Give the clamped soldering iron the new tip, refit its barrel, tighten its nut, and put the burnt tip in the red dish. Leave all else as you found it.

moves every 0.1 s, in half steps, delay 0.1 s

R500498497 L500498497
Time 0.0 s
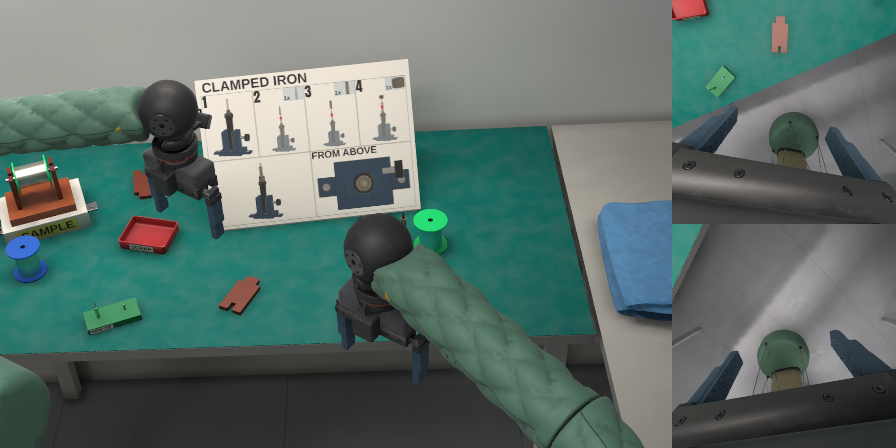C541 R503788505500600500581500441110e572751402 L427782578500600500581500441110e302745580

L500496497 B502500500
B507500500
B514500500
B520500500
B526500500
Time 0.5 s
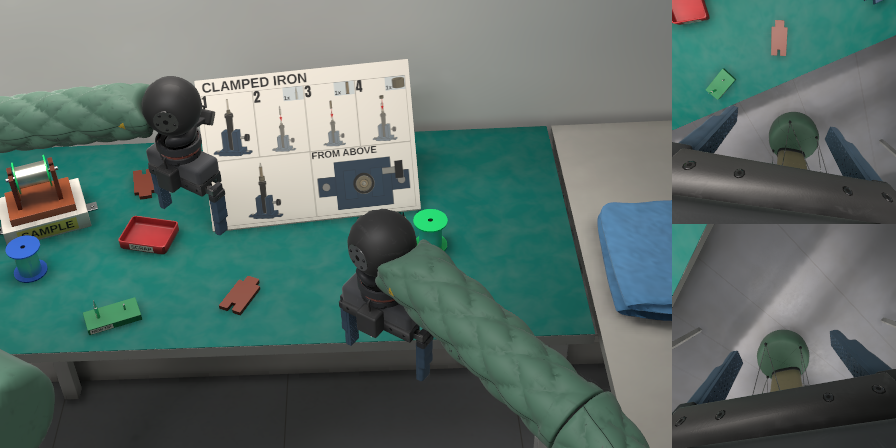C541 R506788509500600500581500441110e575751406 L430781582500600500581500441110e306745584

B529500500
B531500500
B530500500
B528500500
B524500501
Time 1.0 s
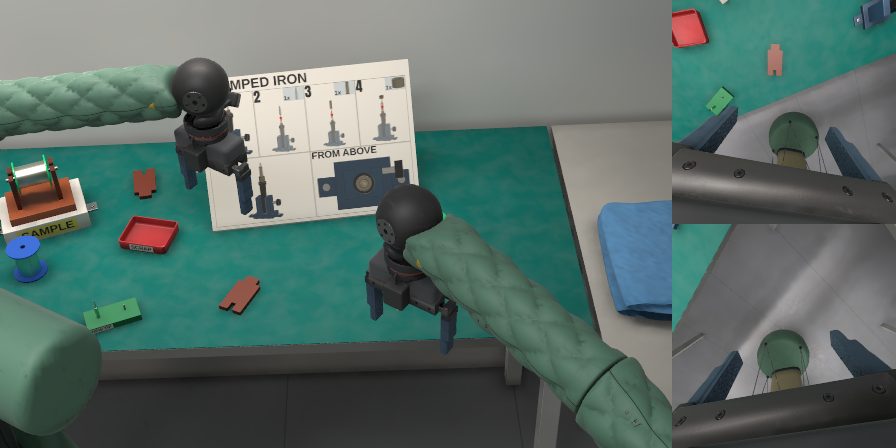C541 R515788521500600500581500441110e584751418 L439782594500600500581500441110e314745596

B518500501
B512500500
hold
hold
hold
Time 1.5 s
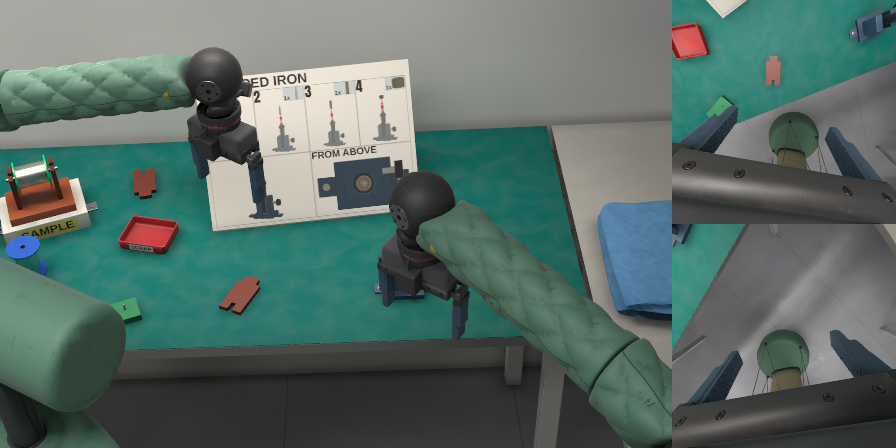C541 R518788526500600500581500441110e587751422 L442781599500600500581500441110e317745600

hold
hold
hold
hold
hold
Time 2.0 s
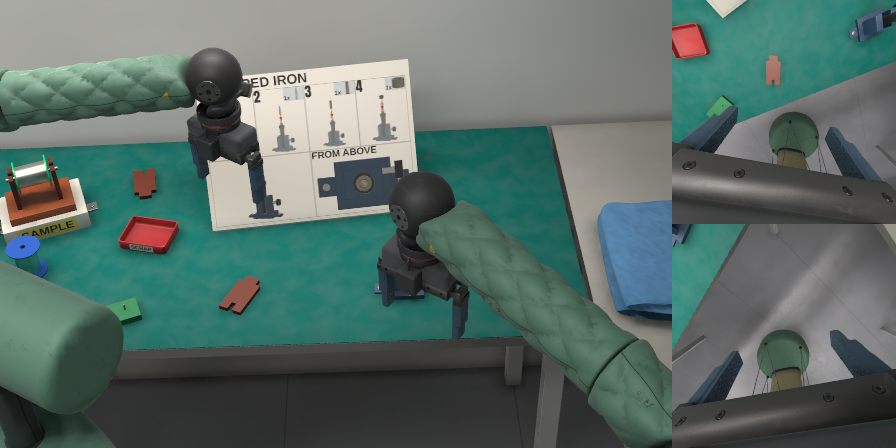C541 R518788526500600500581500441110e587751422 L442782599500600500581500441110e317745600

R499496508500512500497
R497498524500526500491
R495498545500546500500
R494498561500560500493
R493496573500572500500e482486571
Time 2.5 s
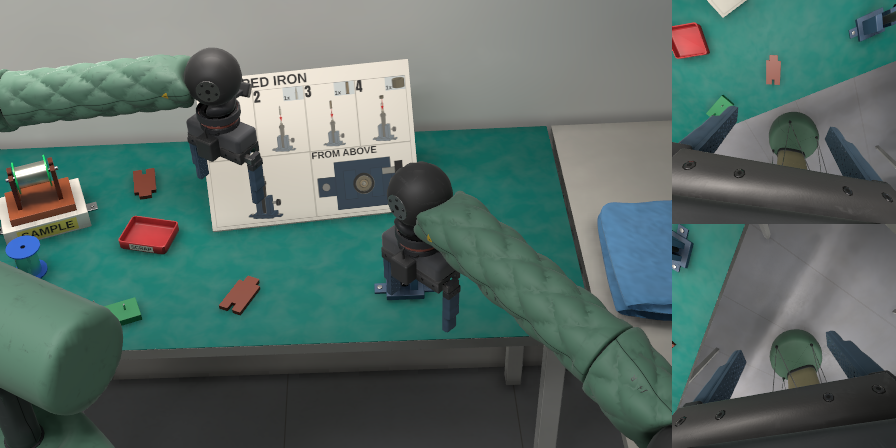C541 R517788534500600499560500420094e586750430 L442782599500600500581500441110e317745600

R493496576502578499492
R492494579502582499500
R492496579502582499493 L499496496
R494496578502580499500
R495496579502582499493e472490571
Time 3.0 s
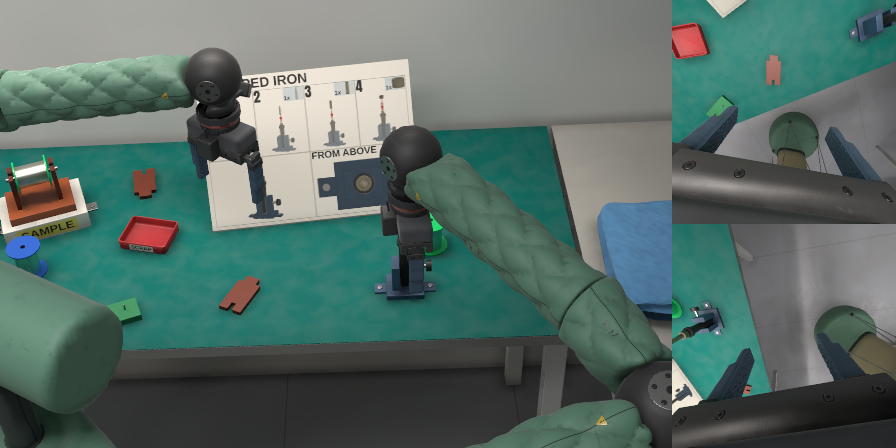C541 R515787555500600499493499400079e580746448 L442782599500600500581500441110e317745600

R495496579502582499500e469488571
R493494581503582500492e466490573
R494494578503580500500e465494571
R494496578502582499493e461496574
R493500576502580499500e459496573
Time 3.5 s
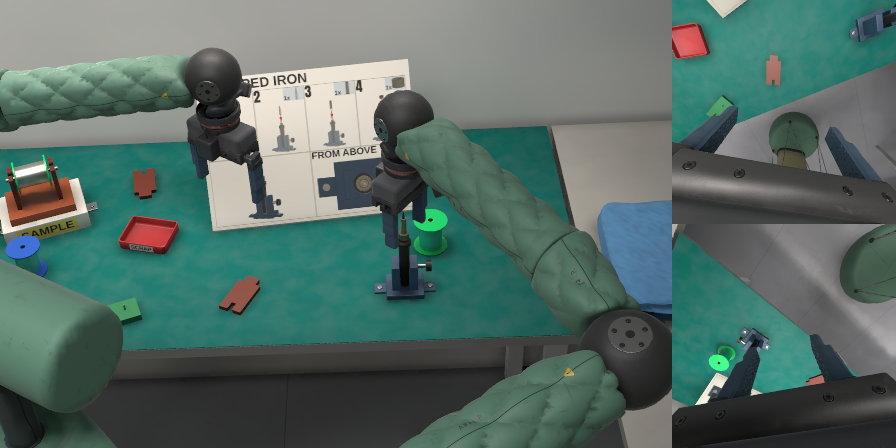C541 R513787576500600499428499430057e571742464 L442782599500600500581500441110e317745600

R494502578502582499492e457498572
R494506575502582499500e456500570
R496512574502582499493e455504568
R495520572502582499500
R493524571502580499494
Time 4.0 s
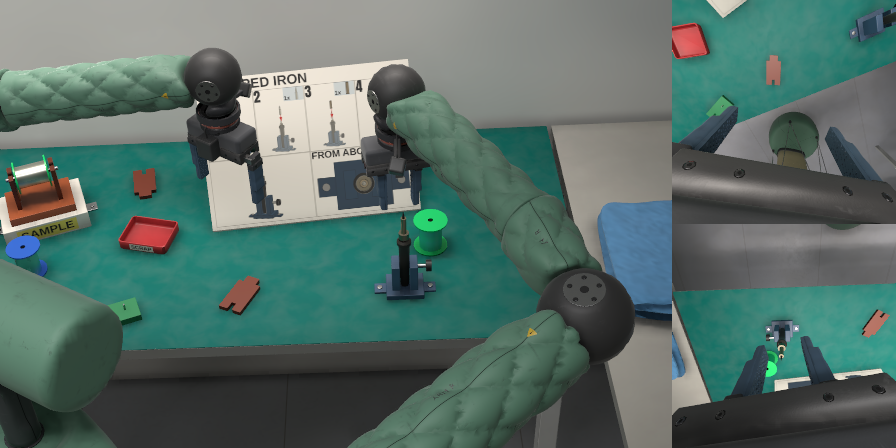C541 R511790597500600499400500496042e561740480 L442782599500600500581500441110e317745600

R494528561502572499500
R495528552503564500500
R498522538503550500500
R499512523502532499500
R499504508502516499500
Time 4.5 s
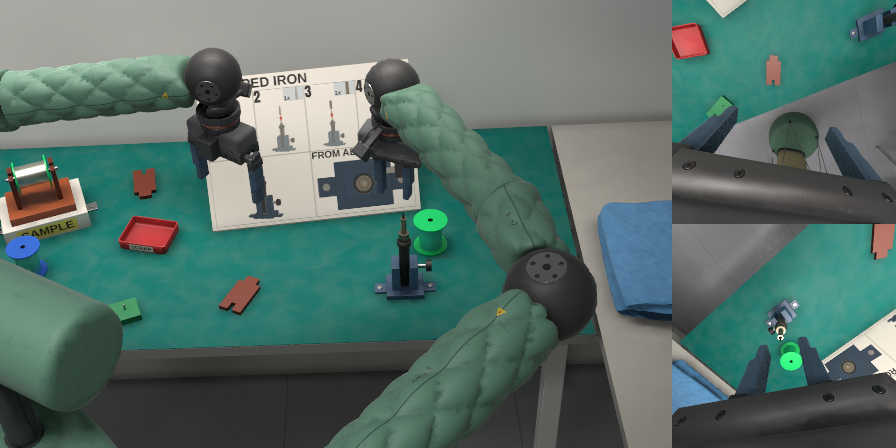C541 R510797609500600500411500545036e554742489 L442782599500600500581500441110e317744600

R499500498500506500497
R502496496500500500497
R500496497500500500497
hold
hold
hold
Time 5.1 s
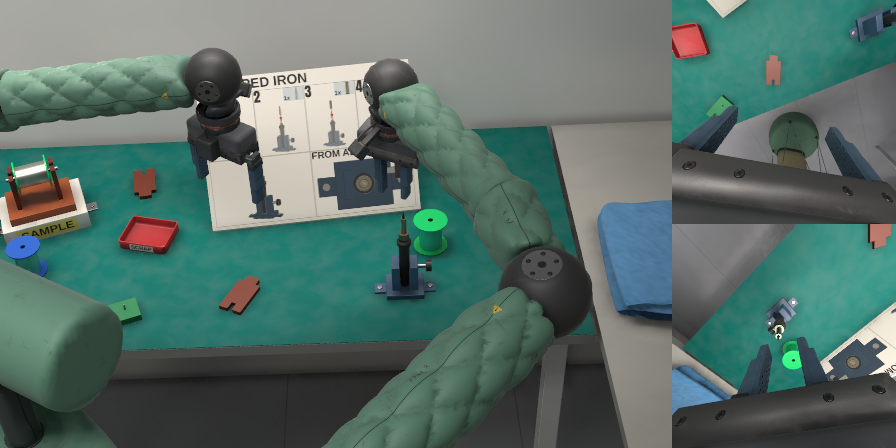C541 R510797610500600500412500548033e553743490 L442782599500600500581500441110e317745600

hold
hold
R501494494
R503494493
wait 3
R502508496500510500500
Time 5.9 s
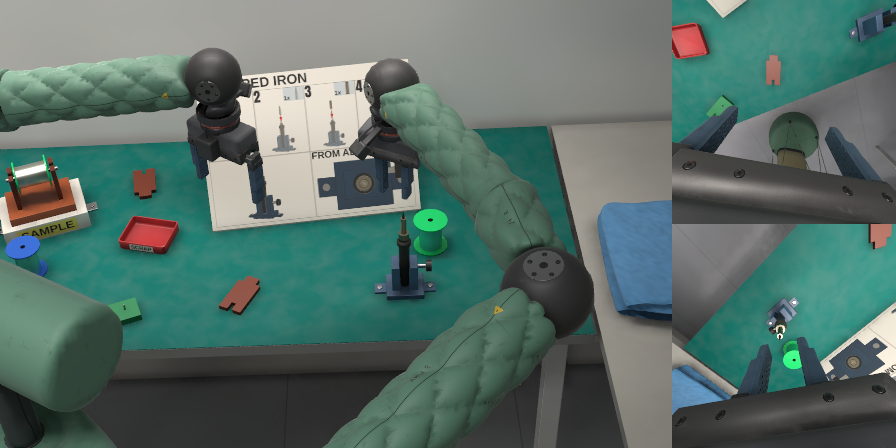C541 R510797609500600500412500548033e554742490 L442782599500600500581500441110e317745600

R506520498500522500500
R513538498500536500500
R514550500500548500500
R513560498500556500500
R509562499502556499500
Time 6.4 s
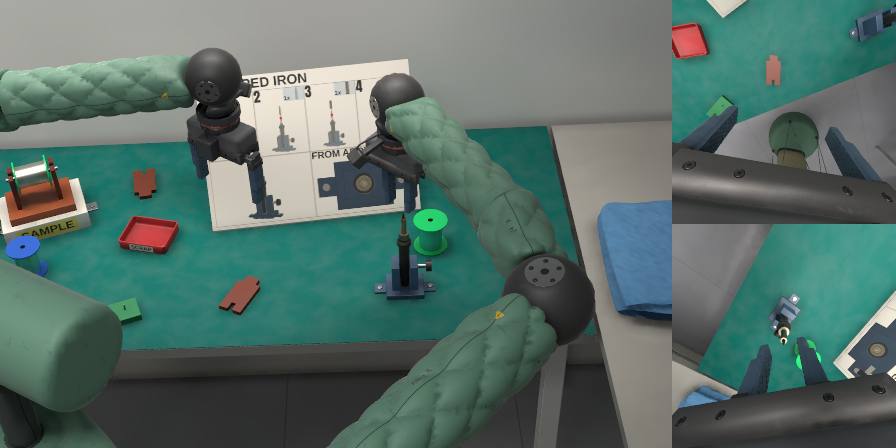C541 R513808610500600499433500574033e555747490 L442782599500600500581500441110e317745600

R505560497502554499500
R500552497500550500500
R499544496500540500500e490528514
R500532497500526500500e489520515
R500522497501512502500
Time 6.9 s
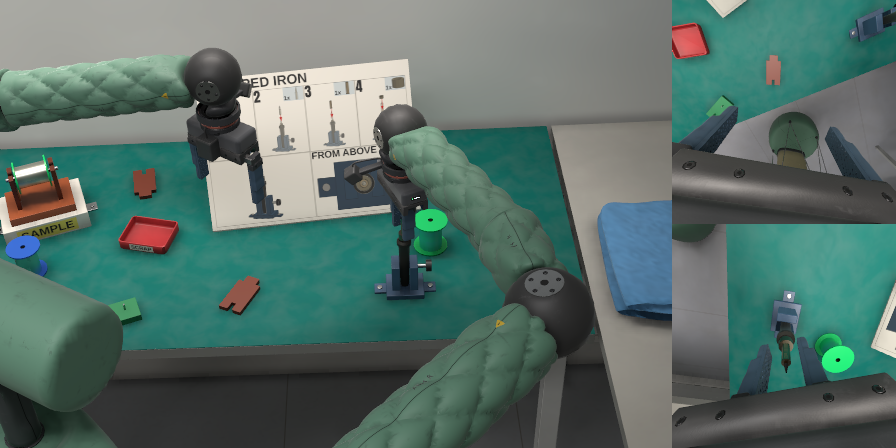C541 R514821610500600500466501594033e555752490 L442782599500600500581500441110e317744600

R500520497
R500512497
hold
hold
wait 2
R499496496500500500467
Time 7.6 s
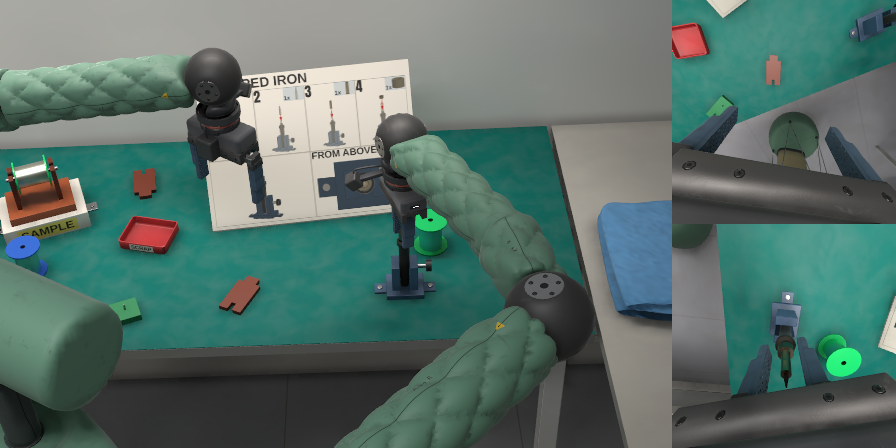C541 R514824610500600500467500595033e555754490 L442782599500600500581500441110e317744600

hold
hold
hold
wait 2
R503496493500494500500
R503496493499464498500
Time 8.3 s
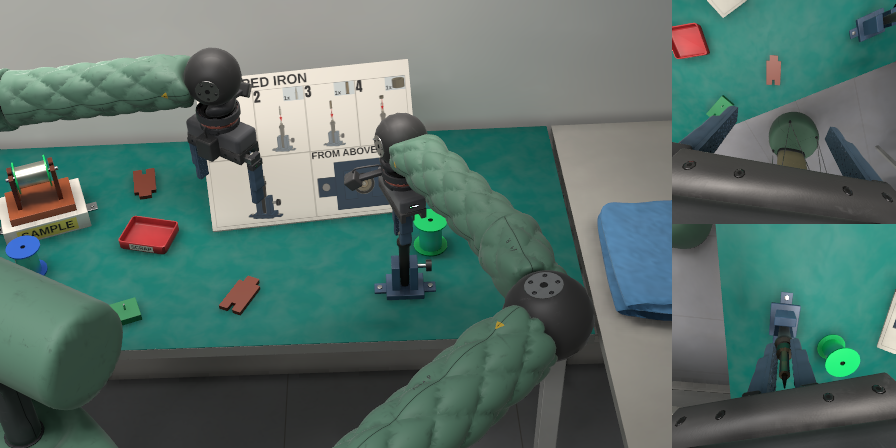C541 R513824610500600500467500594018e555753490 L442782599500600500581500441110e317744600

R503496493499428498500
R502496496500402500500
R502496496500392500500
R502496496500392500500
R502496496500390500500
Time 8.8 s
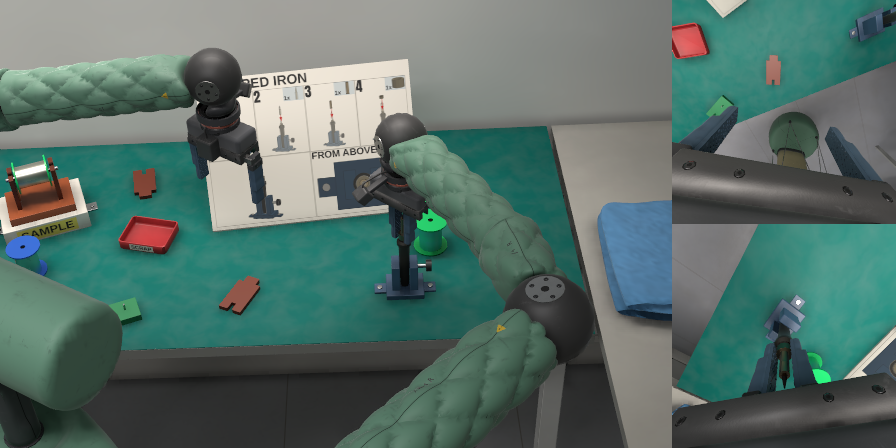C541 R514824610500600500413500550018e555756490 L442782598500600500581500441110e317744600

R500496497500390500500
R500496497500388500500
R500496497500390500500e489514512
R499496498500390500500
R499496498500388500500
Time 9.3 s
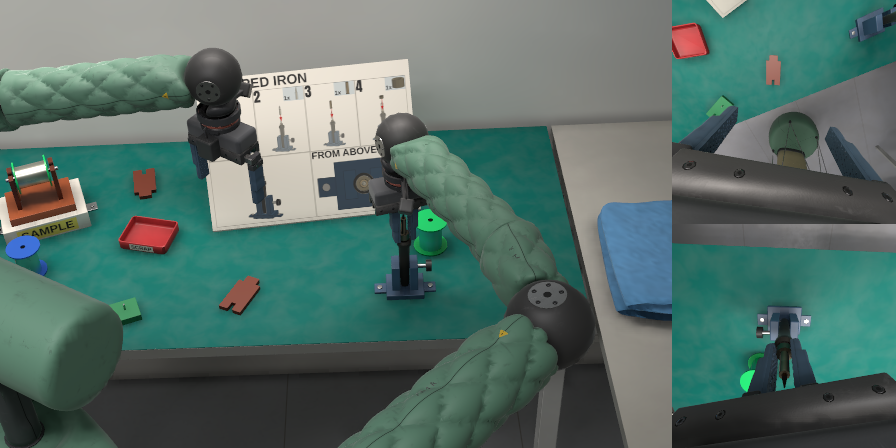C541 R514824610500600500410500456018e556757490 L442782599500600500581500441110e317744600

R498496497500390500500
R498496497500388500500
R498496497500390500500
R497496495500388500500
R497496495498388501500e490512510
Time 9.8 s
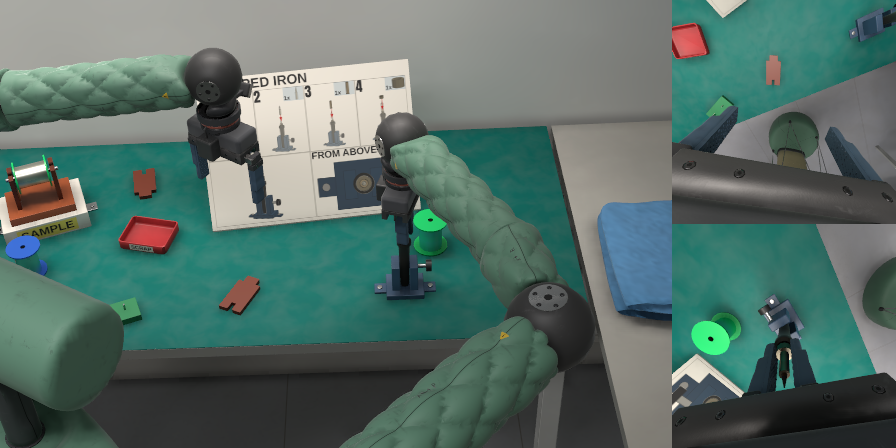C541 R514824610501600500487500401018e556759490 L442782599500600500581500441110e317744600

R495496493498390501500
R495496493498390501500
R495496493498390501500
R497496492498388501500
R497496492498388501500
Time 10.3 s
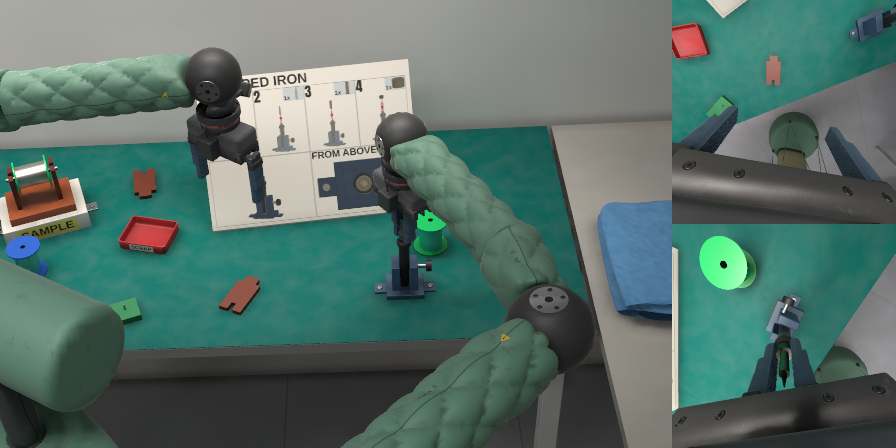C541 R514824611501600501575500434018e556760490 L442782599500600500581500441110e317745600

R497496492497392500500e488510514
R497496492497404500500e488510514
R499496491497424500510e488508514
R499496491498456501509
R499496491497482500500
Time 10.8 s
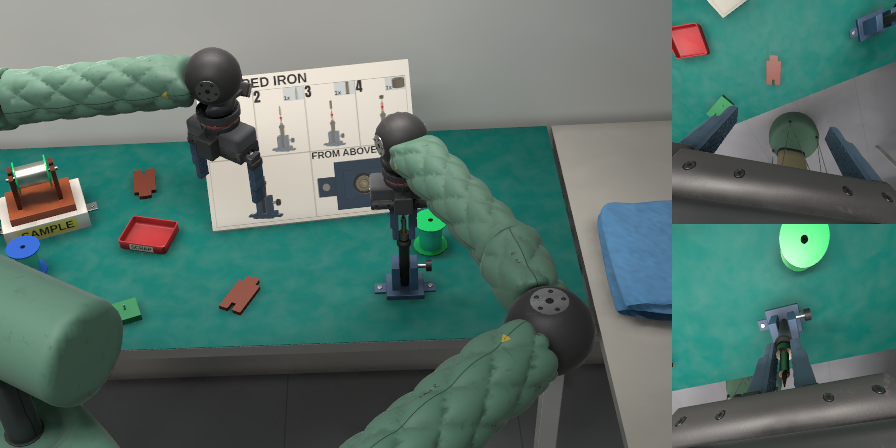C541 R514824611500600501600500510021e556760490 L442782599500600500581500441110e317745600

R501496494
hold
hold
hold
R500496497
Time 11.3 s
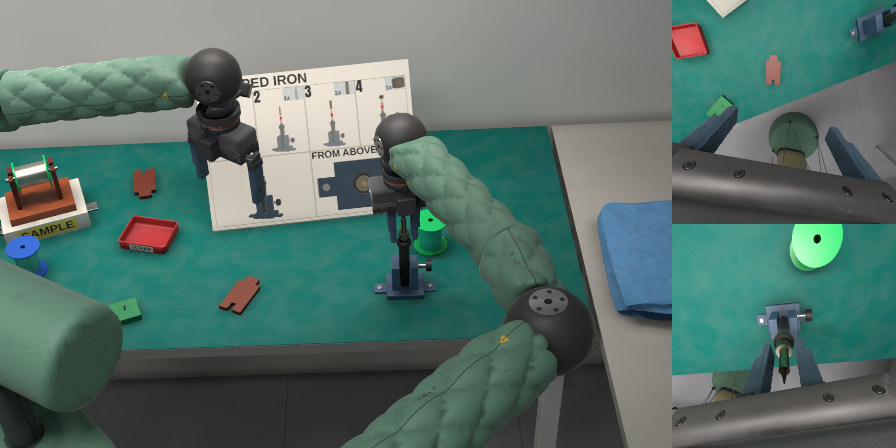C541 R514824610500600500599500513027e556760490 L442782599500600500581500441110e317745600

hold
R500496497501506502500
R500496497501538502500
R500496497500574500500
R500496497500598500500
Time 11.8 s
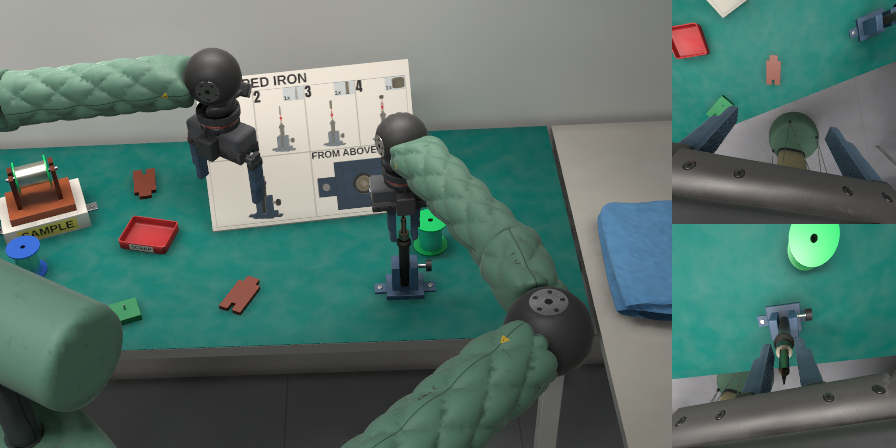C541 R514824610500600500600500495027e556760490 L442782599500600500581500441110e317744600

R500496497500606500500
R500494497500612500500
R499494496500614500500
R499494496502614499500
R500496497502614499500e489500512
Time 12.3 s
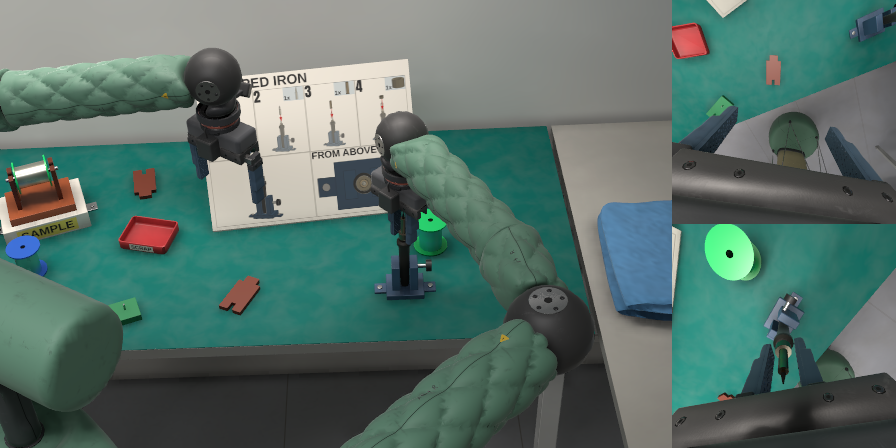C541 R514823610500600500554500416027e556760490 L442782599500600500581500441110e317744600

R500496497500614500500
R500494497500614500500
R500496497500612500500
R500496497500612500500
R500498497500614500500
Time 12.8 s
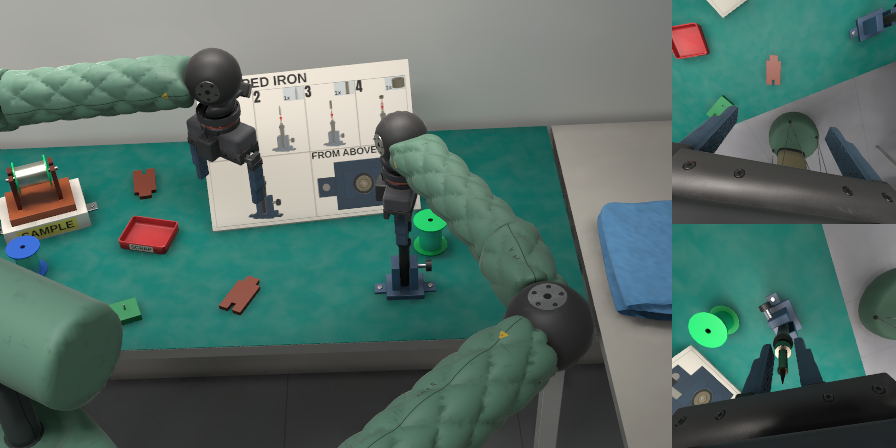C541 R514823610500600500458500409027e555758490 L442782599500600500581500441110e317744600

R499496496502614499500e489502512
R499496496502614499500
R500496497500612500500
R500498497501612502500e489500512
R499498498500612500500
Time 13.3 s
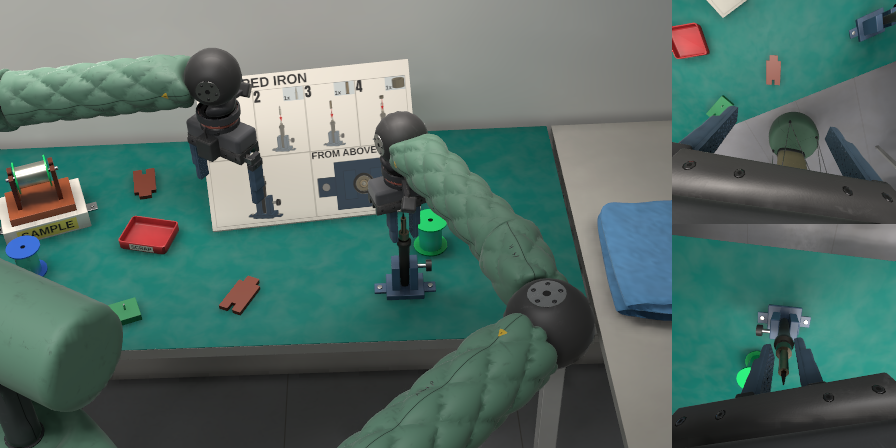C541 R514823610500600499401500487027e555756490 L442782599500600500581500441110e317744600

R500496497500612500500
R500496497500610500500
R502496496502610499500
R500496497502612499500
R500496497500614500500
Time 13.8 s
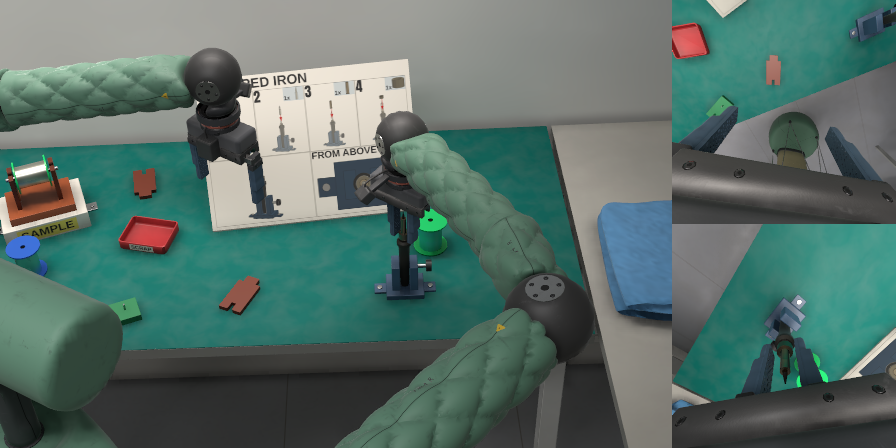C541 R514823610500600500435500576027e555754490 L442782599500600500581500441110e317744600

R499496498500614500500
R498498497500612500500e486496515
R499498496500610500500
R502496496500598500500
R500496497500578500500
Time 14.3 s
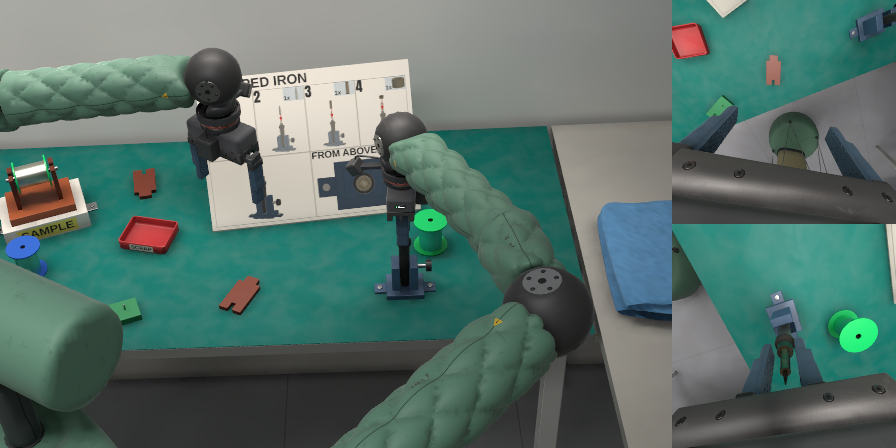C541 R514823610500600500528500596027e555751490 L442782599500600500581500441110e317744600

R500496497500546500500
hold
hold
R500498497500500500473
hold
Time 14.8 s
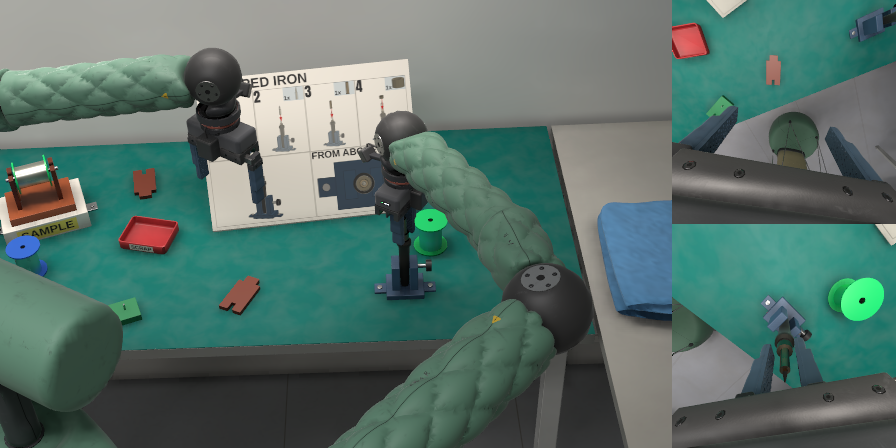C541 R514823610500600500554500584027e554750491 L442782599500600500581500441110e317744600

hold
hold
hold
hold
R499496496500460500500
R499496496500422500500
